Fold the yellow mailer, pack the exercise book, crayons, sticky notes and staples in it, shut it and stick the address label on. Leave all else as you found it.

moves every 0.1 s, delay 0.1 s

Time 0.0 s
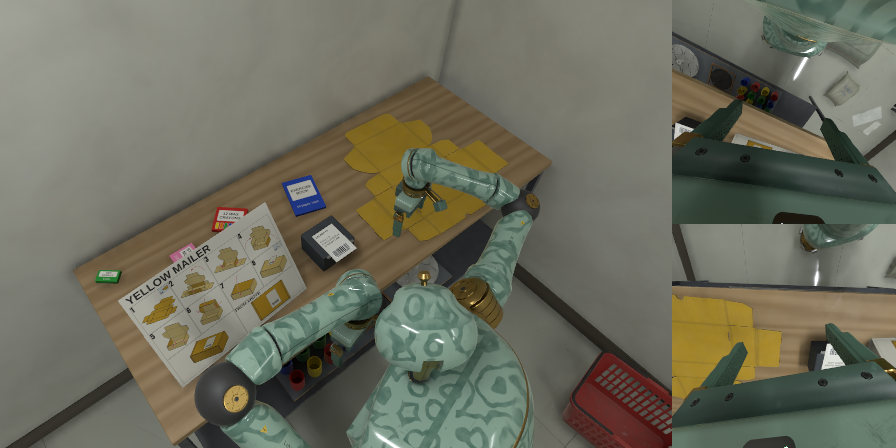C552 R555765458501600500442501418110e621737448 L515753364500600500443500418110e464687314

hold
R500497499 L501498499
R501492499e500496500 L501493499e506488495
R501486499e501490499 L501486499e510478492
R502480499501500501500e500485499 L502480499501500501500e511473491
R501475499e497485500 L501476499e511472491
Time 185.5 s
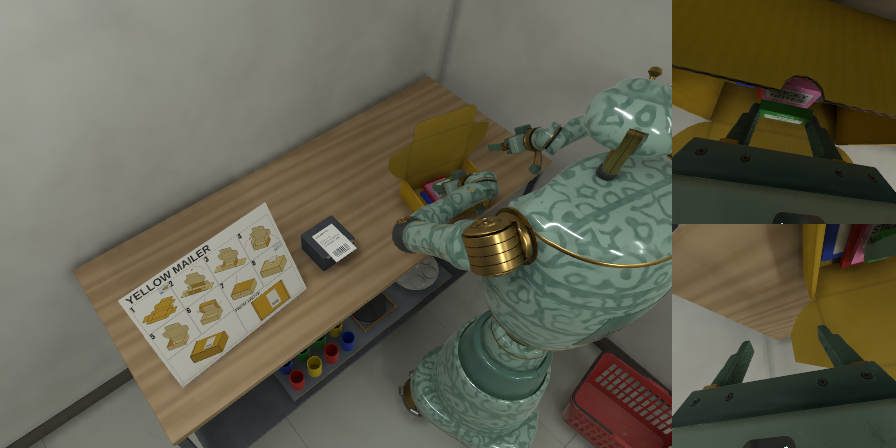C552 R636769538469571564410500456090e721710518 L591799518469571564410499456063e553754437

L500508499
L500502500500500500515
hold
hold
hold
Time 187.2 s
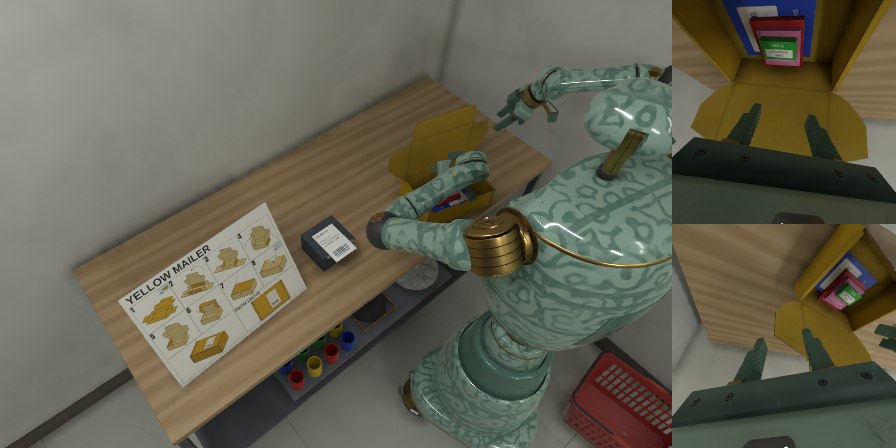C552 R629756548460589521473510404050e721694519 L584769511490573568401500486062e532742431

R493495507495469494500 L462470487500530500500
R491494509495469495500 L458471490501530500495
R489494510494469496500 L456478493501530500500
R489495509494471496500 L456486498502530499500
R493497506497482498500 L458496503503529498500
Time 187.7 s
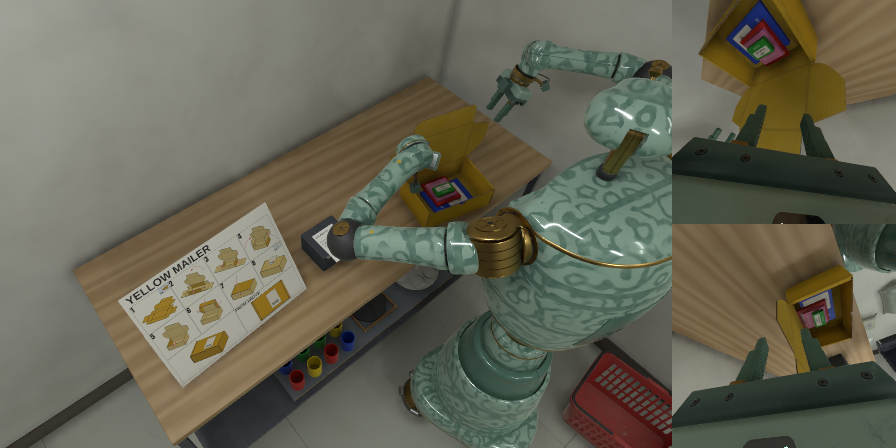C552 R625753552467594490530500405046e707694523 L563754505527574561409500541049e511723410

L461503508503529498497
L464511511502530498500
L468516515501529497500
L473520516501525497500
L480520514501519498500
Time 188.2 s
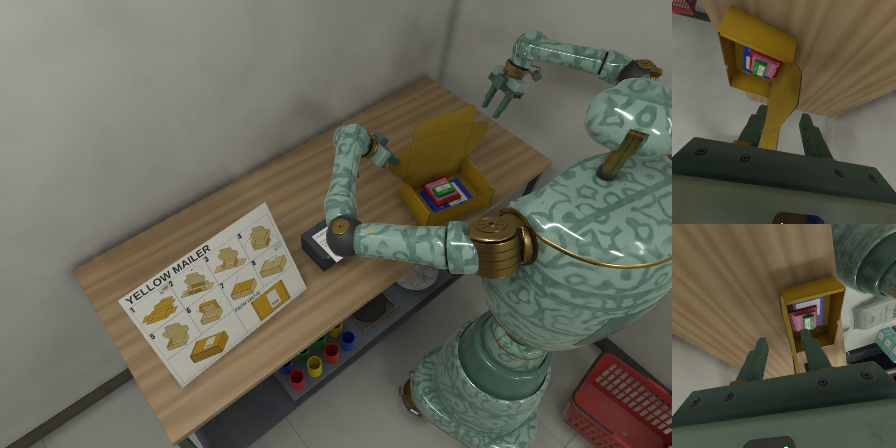C552 R623752554470594482545497411046e701695524 L543758509560570539443503582046e512722415

L490512507501510499500
hold
L500500499500500501500
hold
hold
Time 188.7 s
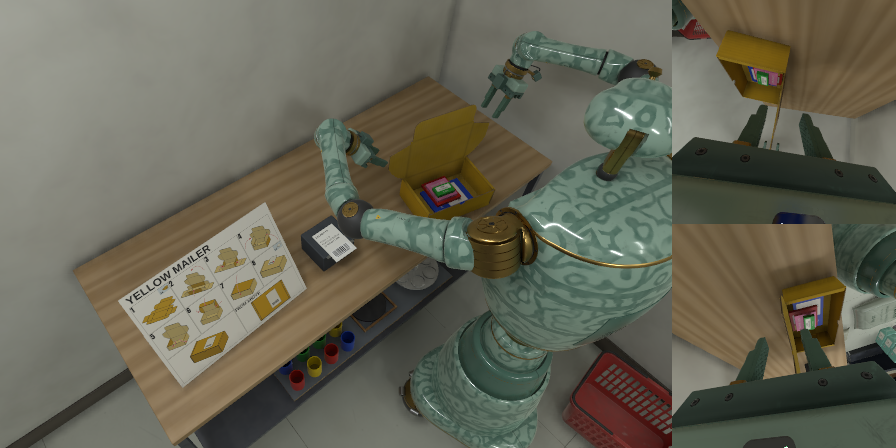C552 R623752554470594482545497411046e701695524 L537763512568568528459503591046e518724426

hold
hold
R499511495500500500496 L510507499500499500497
R497522492 L520515499500497500500
R496525492500500500495e499509500 L523518501500497500495
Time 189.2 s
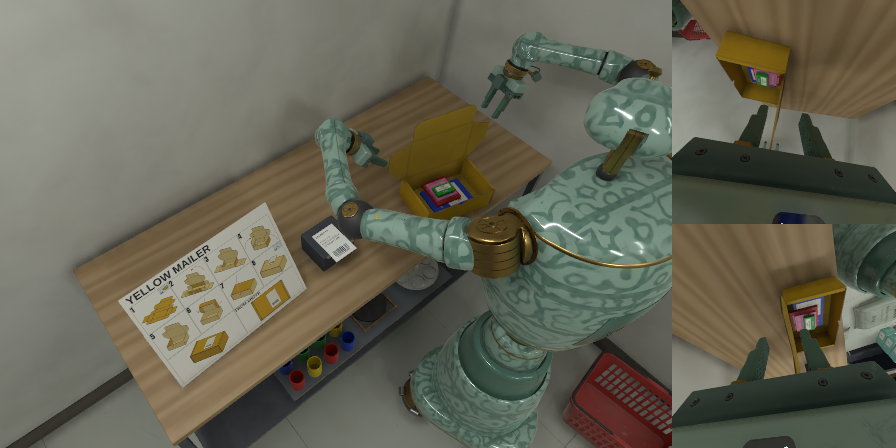C552 R623754553470594482544497410042e701696524 L539764512567568529458503591043e518724426

R495522494 L520516504
R494521495501500500495 L518516506501500500495
R494519496 L515515506
R496511498500500500495 L509508504500500500495
hold
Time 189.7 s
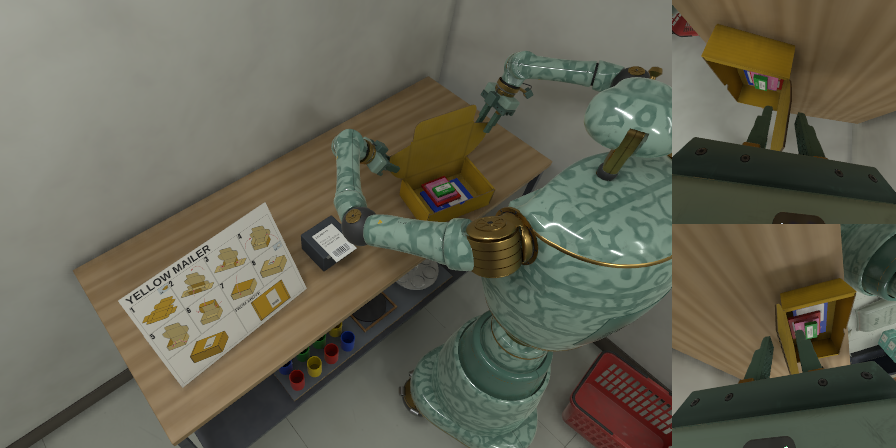C552 R620766550471594483545498411032e699701525 L549773514567568530456503590033e521730426

R500499499500500500495 L500500499500500500495
hold
R501499500500500500495 L500500500500500500495
hold
R500499500500500500495 L501499499500500500495
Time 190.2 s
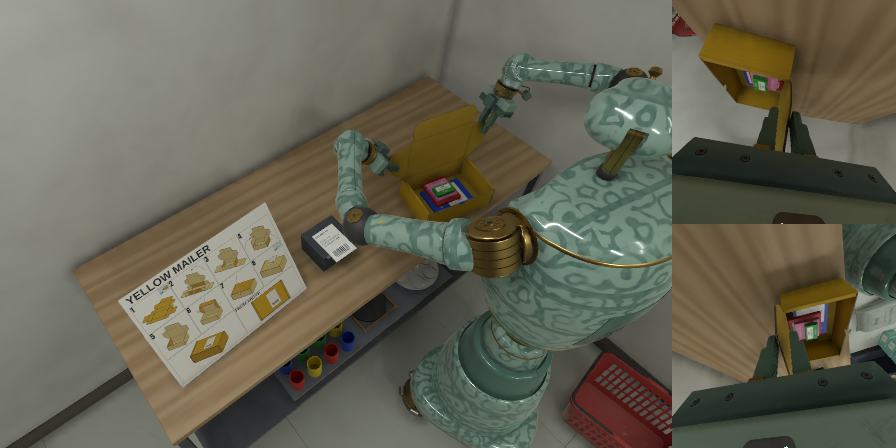C552 R620767550471594482545497411017e698702525 L550774515567568530456503590018e521731427

hold
R500499499500500500496 L500499499500500500496
hold
R501500500500500500497 L500500500500500500497
hold
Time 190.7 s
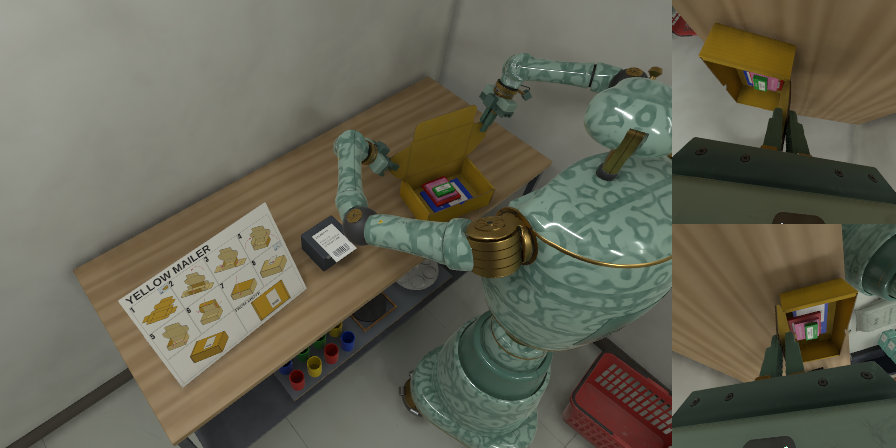C552 R620767550471594482545497411006e698702525 L550774515567568530456503590007e521731426

hold
R501500499501502500500 L501500499500499501500
R502498495502509501500 L503498495502491501497
R504497491503517501500 L505497491503483502500
R504495489503522502500 L506495490503478501500
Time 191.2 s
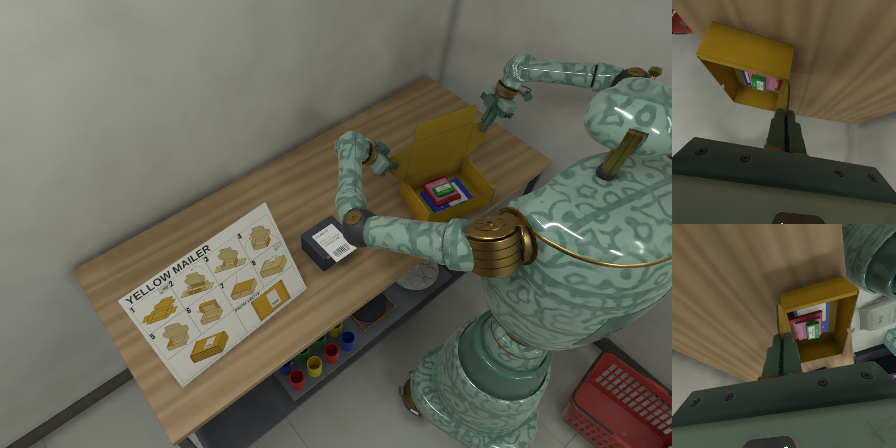C552 R620767549469594485540499408002e701701524 L550774514564568535451502587002e519731423

R502495490502524502500 L506495491503477501504
R500497494502525502500 L506497495503475500500
R498500496502527502500e505490499 L506500498503474500500
R497501497502527502500e500490500 L507501500503475499500
R496501498501526503500 L508501501503476499500
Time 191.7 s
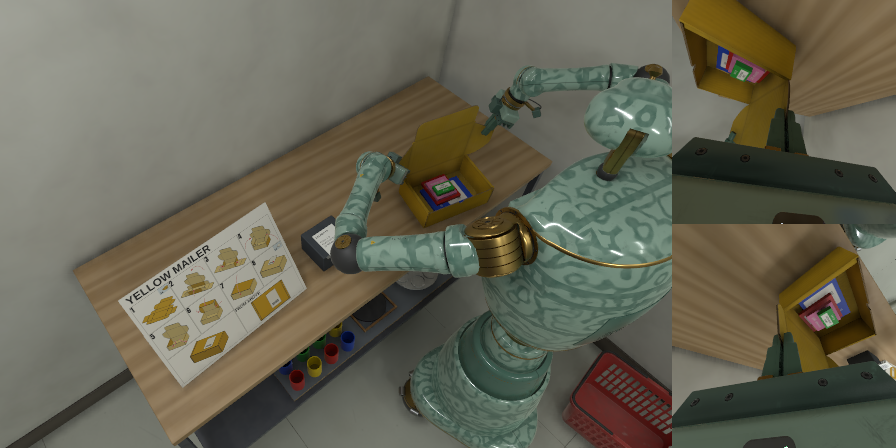C552 R621766545464593506496505400002e709697523 L553773511540567563418495557002e514732407

R494501499501526503500 L507500504503475499500
R493501500501526503500 L507501507503475499500
R491501502501526503500 L506501510503475498500
R489501504501526503500 L505501512503475498500
R487501505501525503500 L504501515503475498500
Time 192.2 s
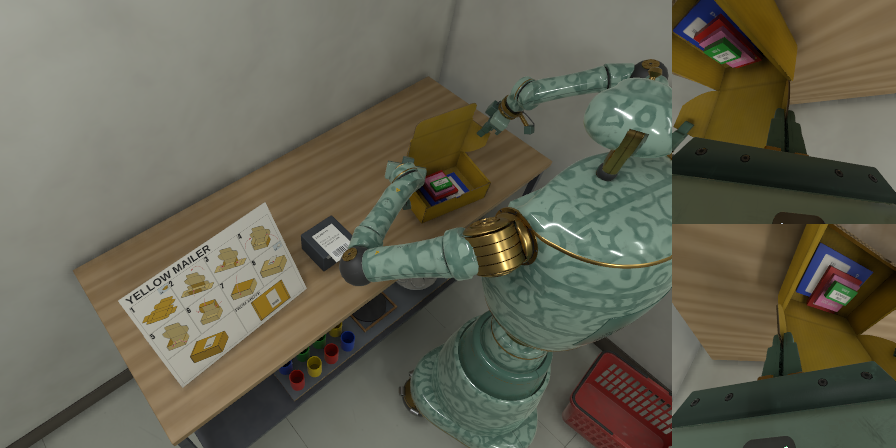C552 R618766545467591525449505414002e705694524 L556774513506562578401494513002e521743406

R487501506501525503500 L504501516503475497500
R486501507501526504500 L504501516504474497500
R486502506502525505500 L505501516505475498500
R489503506503520505500 L503502515506480499500
R491504506506513505500 L501504513508487500500
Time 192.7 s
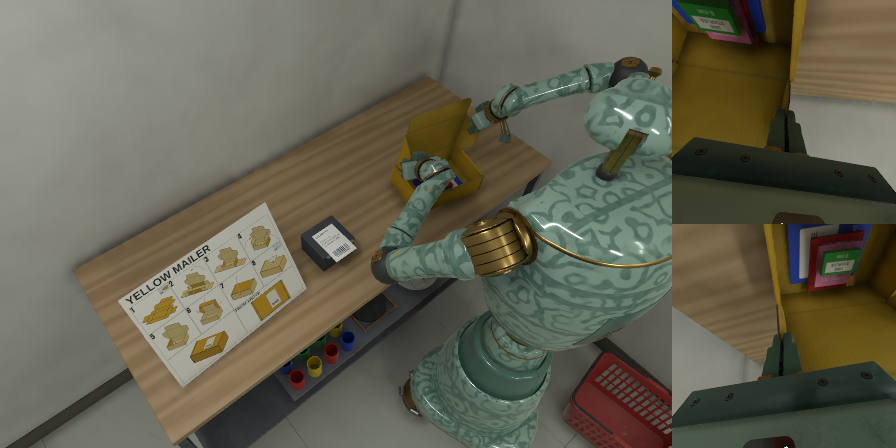C552 R611767548477588541415501448002e692694525 L558774521470557576407498464002e542759418

R494508505511507507500 L499507511512493503500e508504501
R497511503516504508500 L498510508516496505500e501503494
R499513502518502508500 L498511506518499507500e500504491
R500514501518501508500 L499512504518500508500e502505491
R501518501519500508500 L499515504518500508500e506505494
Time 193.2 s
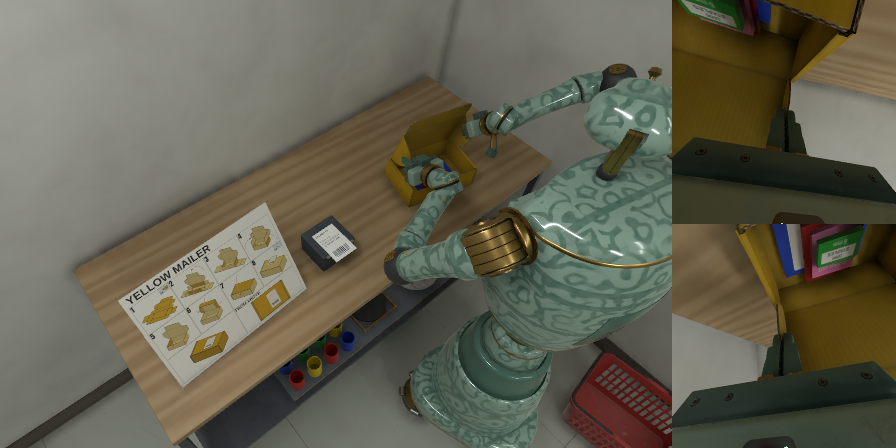C552 R608771550472574561408498461002e689700525 L558778526455536582413502451002e548763418

R501520500518500508500 L499517503517500507500e509505497
R501514499511500505500 L500511501510500504500
L501505500503500501500
R500503501500500499500
hold
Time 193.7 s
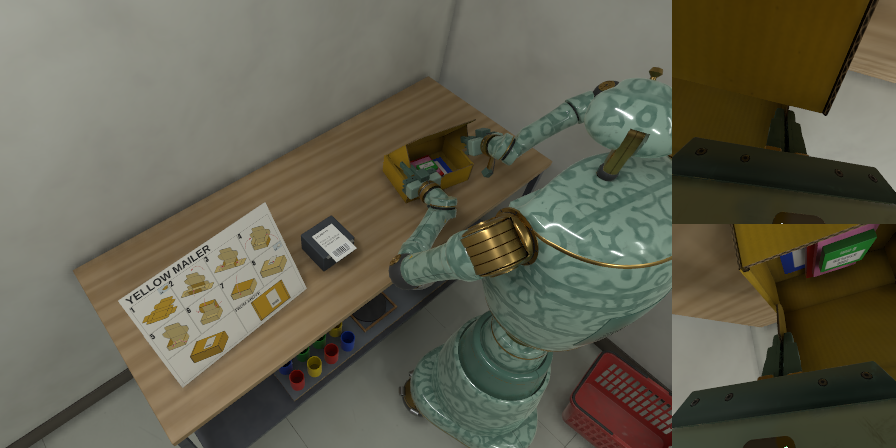C552 R608777550464555576408496460002e689711524 L557784528452510587412503452002e551765417

L500501500
R500500500500500500500
hold
hold
hold
R500500500500500500520
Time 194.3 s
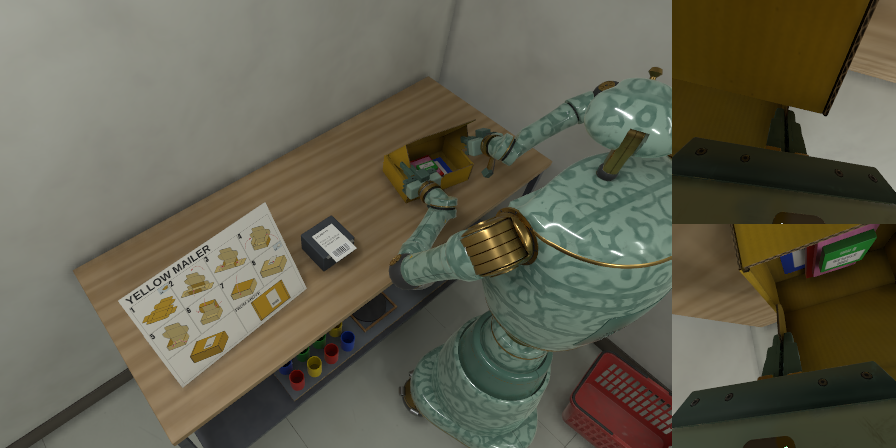C552 R608777550464554576409496460002e689712524 L557784527452510587412502452002e551765417

hold
hold
hold
R500500500500500500504
R503498495500499499500
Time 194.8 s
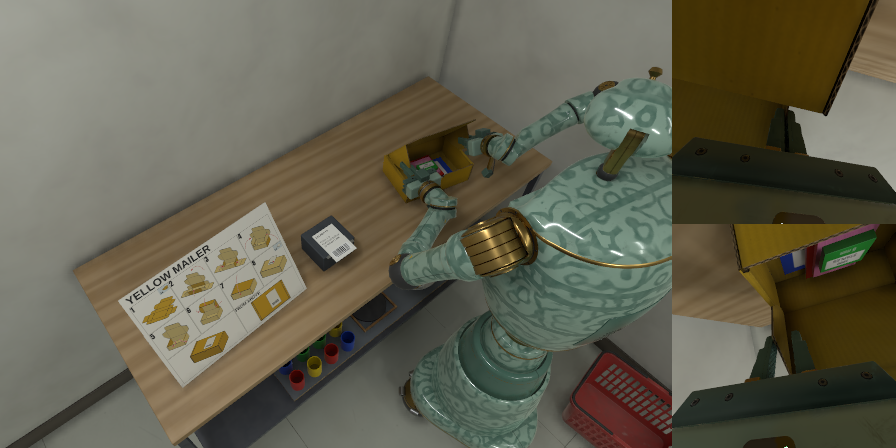C552 R608777550464554576409496460026e689712524 L557784527452510587412502452002e551765417

R507495489500498498505
R512486480500497498500
R516476474500496497500e516486501
R518475481499490492500e522474501
R519481493498482486500e529463500
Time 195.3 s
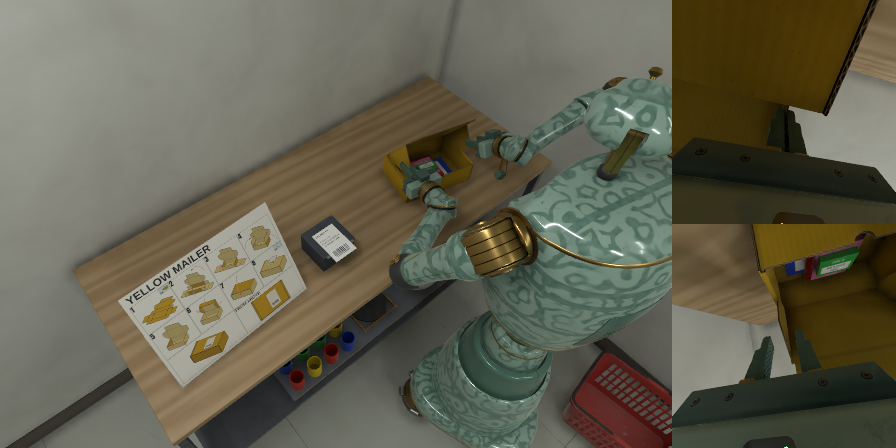C552 R614770541462556573411500454031e695709524 L557784528452510587412502452002e551765417

R519487501497477483500
R517489504497475482504
R512488503498474481500e526473492
R508486503498475481508e519477493
R503481505497475481500e510476495
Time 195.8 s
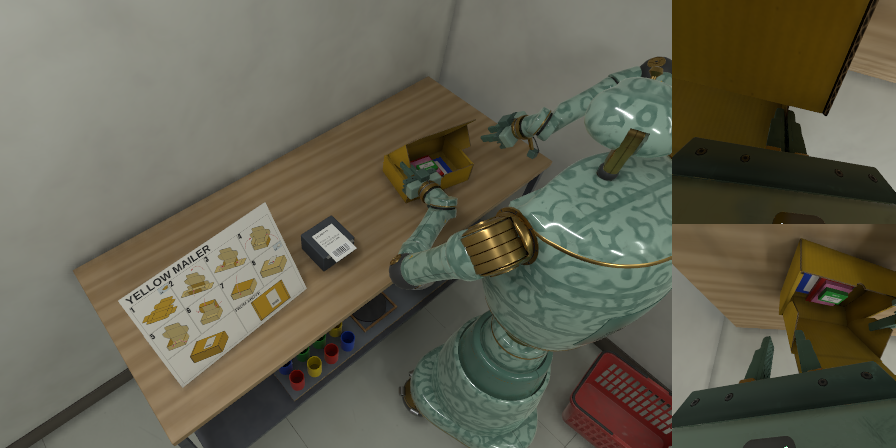C552 R622763542455572553443523421031e710691522 L557784528452510587412502452002e551765417

R497476508497475481514e499473496
R491470513498474482500 Le500497500
R488470516498474482506
R487476518498475481500
R484480519498476482506
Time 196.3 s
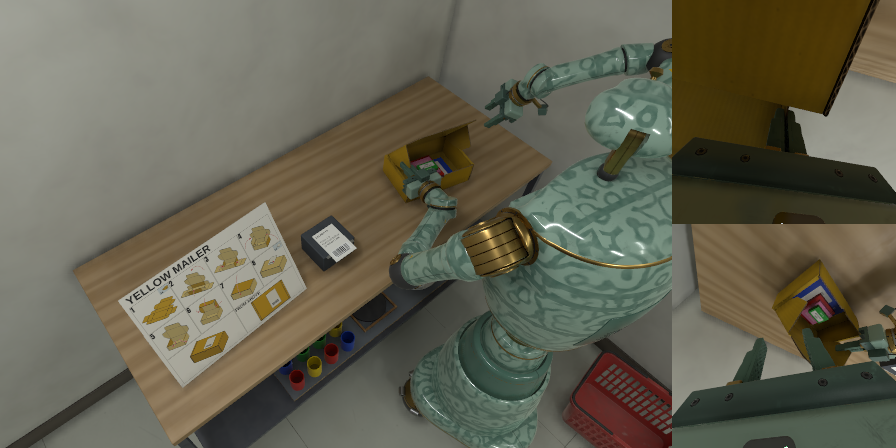C552 R619750548464588531494531405051e708677520 L557784528453510587412502452002e551765417

R475488515498477483500
R463493509498478484500
R455500498498481487500
R454505487499486490500
R470510482501492494500
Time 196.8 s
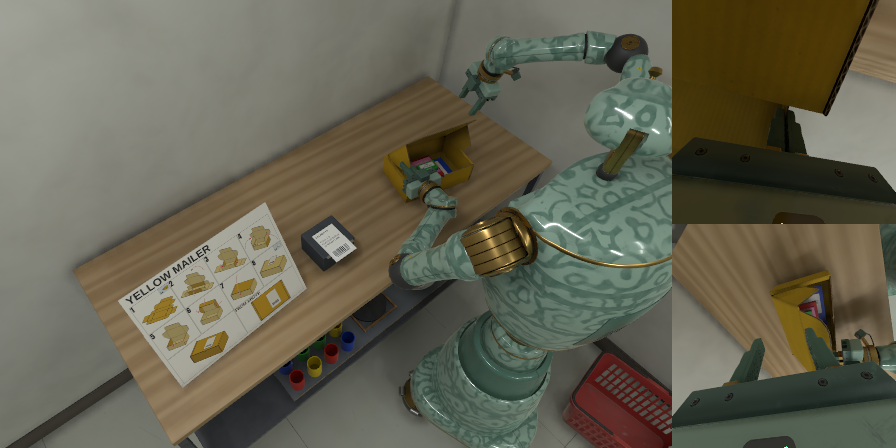C552 R601746552481597516538522410057e682675521 L557784528453510587412502452002e551765417

R491514482502496498500e489500498
R505517484503499501500e505496500
R508517485506500503500e510496501
R507521488507501503500
R505526491507500503500
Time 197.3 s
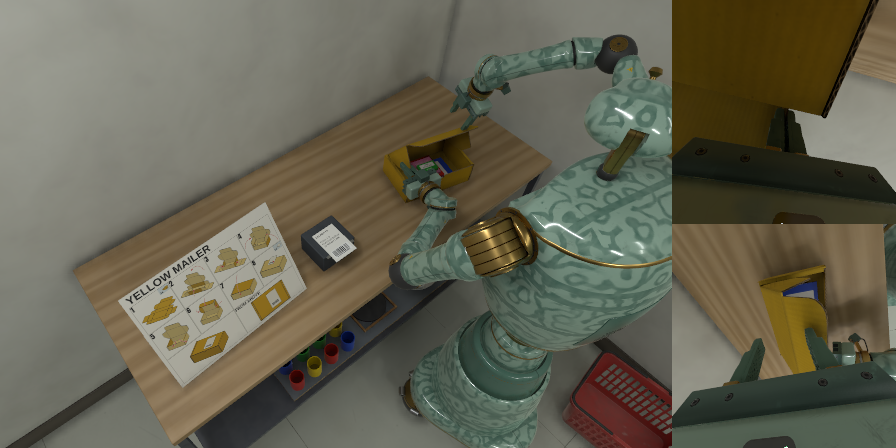C552 R598753543481596522543528414057e675675520 L557785527453510588412502452002e551765417

R502527498 L499498501499500498500
R500528503
R497526509497501499500
R496524513493500497486
R496520511489500494500
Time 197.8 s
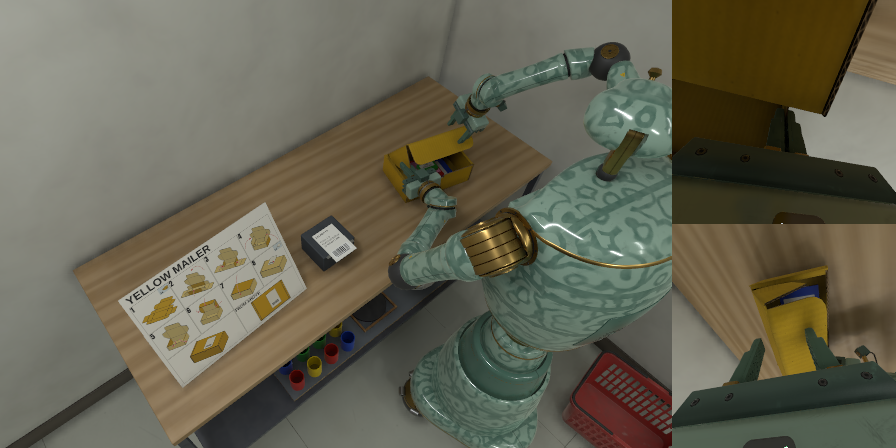C552 R598766544481595523543529414052e674681522 L557785528453511587412503452002e551765417

R497516507486500493500 L501500500501501499504
R499511503489500495500
hold
R501506500
hold
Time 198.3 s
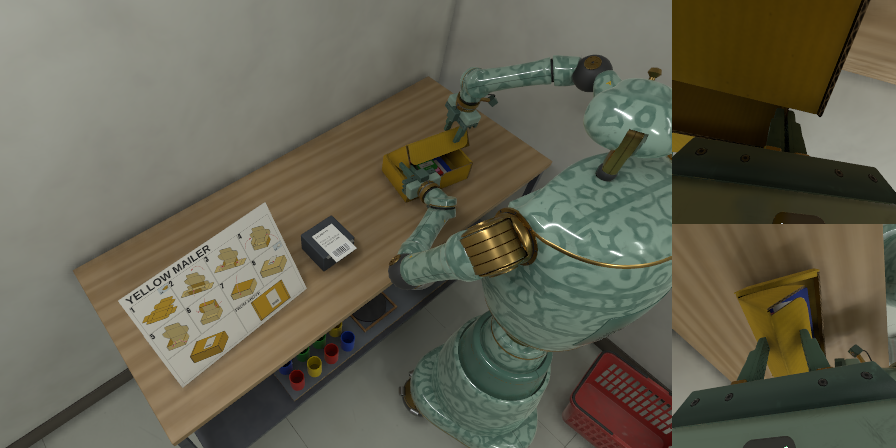C552 R597771546489599508545512411044e668690521 L557785528452511587412502452002e551765417

hold
hold
R501505500499500500500 L501499500500501499516
hold
hold
R501503500
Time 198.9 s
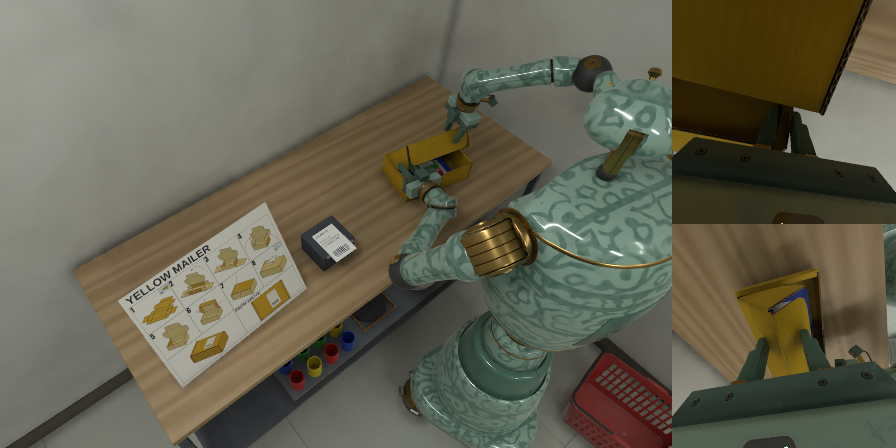C552 R597771546489599508545512411044e668690521 L557784528453511587412502452018e551765417

L500500498500500500500
L502496494500499501500
L506493485500498501500
L514494472
L516493461498500499500e499506470
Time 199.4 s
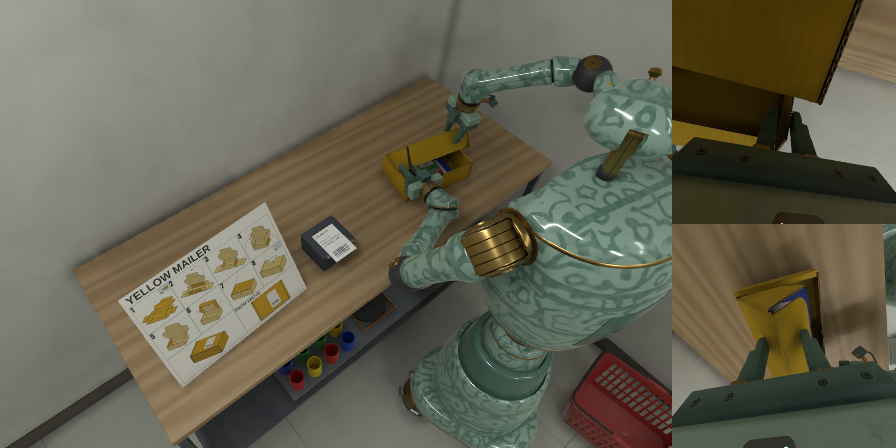C552 R597771546489599507545512411044e668690521 L558783525452511587413502451018e551766414

L507490455494500497500e490502465
R501505500502500501500 L493487459491500495500e483497467
R504510496508501504500 L479488470488500493500e478493474
R506516493513501506500 L476490482489500494500e479490484
R507519491516500508500e515501504 L486495492494500497500
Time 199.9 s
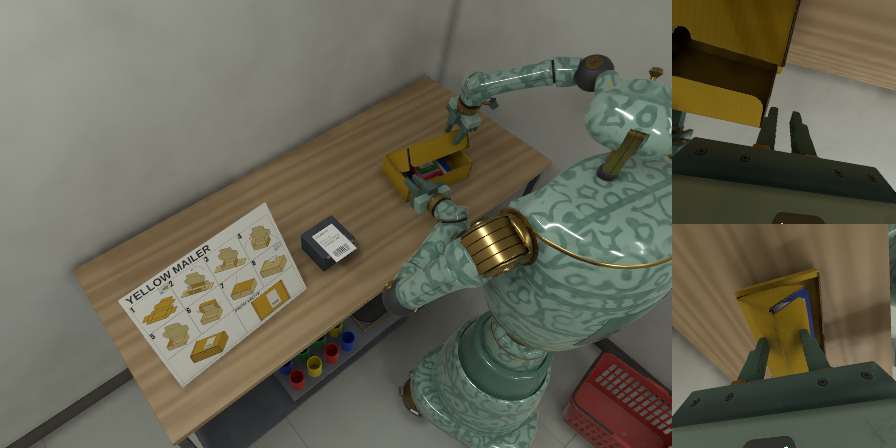C552 R597773545486598513544517412044e669689522 L559778505453526584413502451018e545766398

R507521492517500508500e515508504 L496498498498500499500
R507522492516500508500e512516504
R506520493515500508500e512524504
R504518495514500508500
R503514494
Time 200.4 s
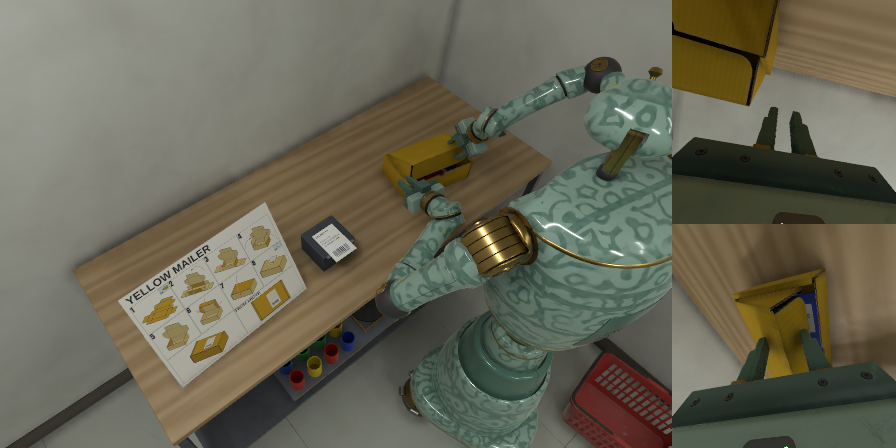C552 R600783541472587540540549422044e676694524 L555776502454532583413502451018e542765396

R505509489494499496500
R507506486483498490512
R506507486481499490500
R506512486483500492525
R505514489487500494500
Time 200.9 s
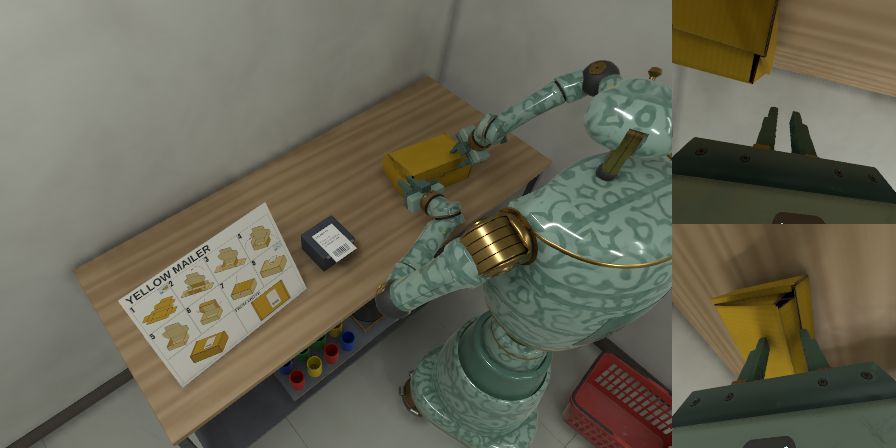C552 R603788535477593530544537418043e676696524 L555776502454532583413502451018e542765396

R504513492491500496531
hold
hold
R500500499
hold
hold
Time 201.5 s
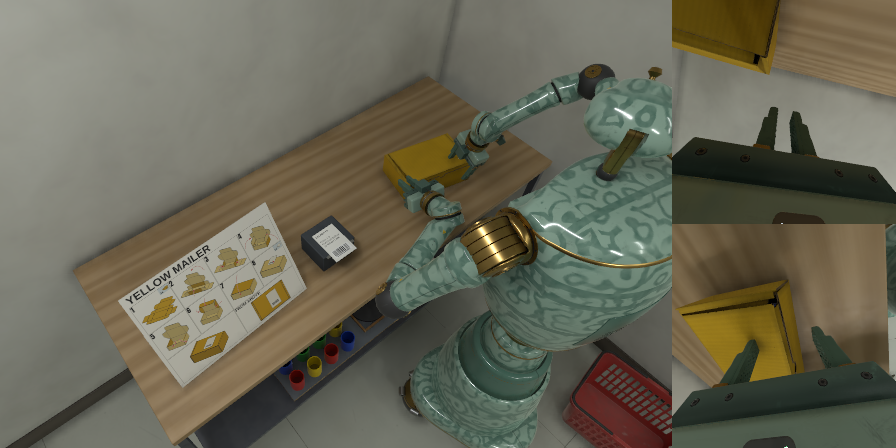C552 R604792532483597517545523414074e674698523 L555776502454532583413502451018e542765396

hold
R500502499499501500500
R501504497498501499500
R501506497498501499500e495501499
R500505498
R500505499
R501505499
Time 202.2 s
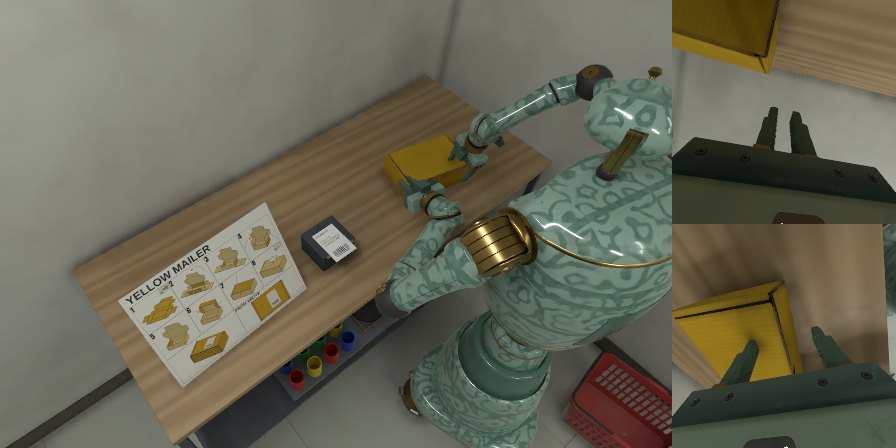C552 R604794531484598516544521413074e673698523 L555776503454532583413502451018e542765396

R501506499
R501506499
R501505499
R501507499
R501508499
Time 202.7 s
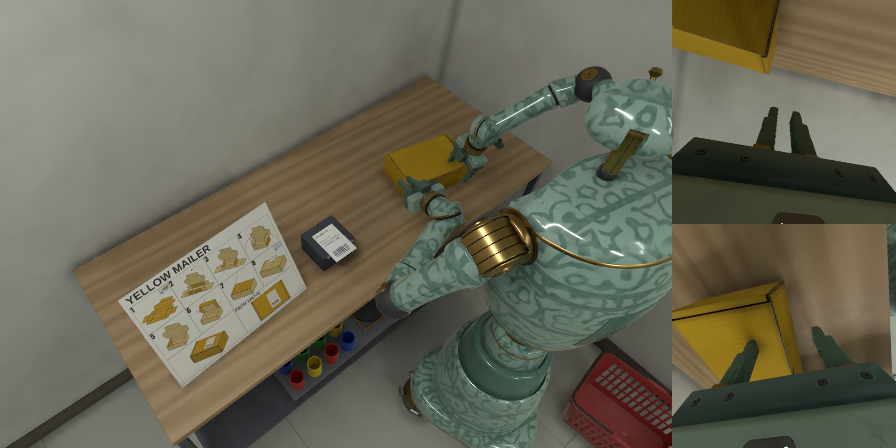C552 R604796531484597516544522413075e672700523 L555776502454532583413502451018e542765396

R500500500499500500500
hold
hold
hold
hold
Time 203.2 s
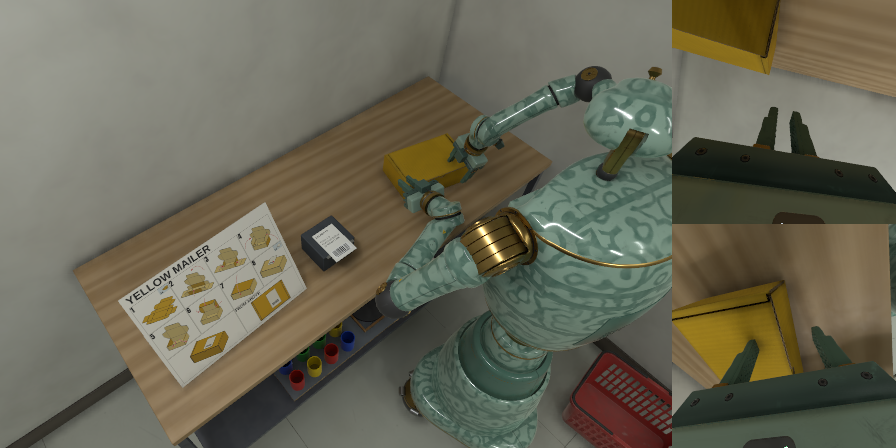C552 R604796531483597517544522413074e673700523 L555776502454532583413502451018e542765396

hold
R502492498499500499500 L492503484495502510503
R502483497 L484506468490505520505
R501475497 L480507458487506526500
R500473498 L478508455486506528500e472476469
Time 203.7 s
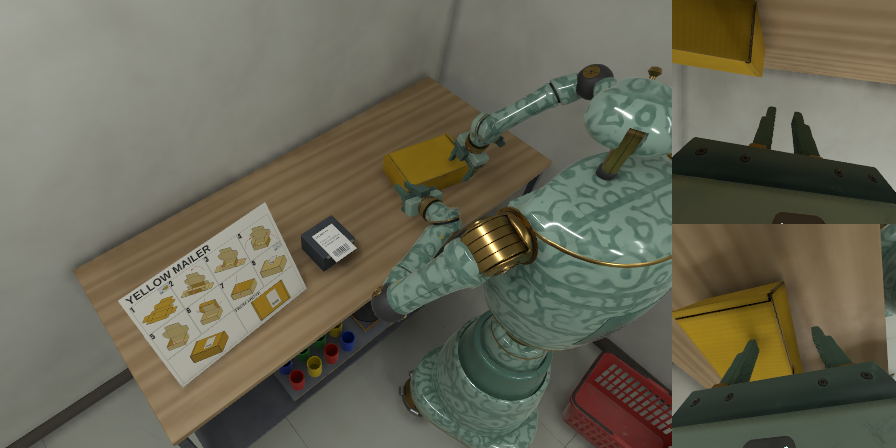C552 R605793531484598516544521413074e673697523 L552777496452531582412486454023e538762391

R500474500 L476510454486505529500e473472470
R500477500 L475510454486505529505
R500486500 L475510453486505529500
L475511452486504529500
L475511452486503529500
